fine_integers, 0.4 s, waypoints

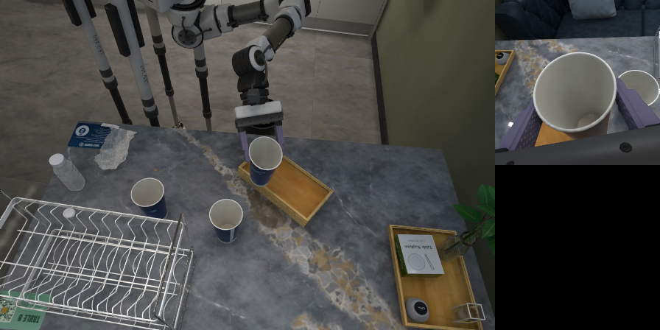R 756 -283 1056, 62 -51 -59, -64 -77 -1, 75. Base. Camera 978 -682 1704, -30 45 -84, 80 60 4
75582,-28348,105558,24068,-8780,12267,7458,0,0,0

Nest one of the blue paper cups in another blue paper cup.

73798,-39198,104165,24068,-8778,12295,7432,-11,-2,1
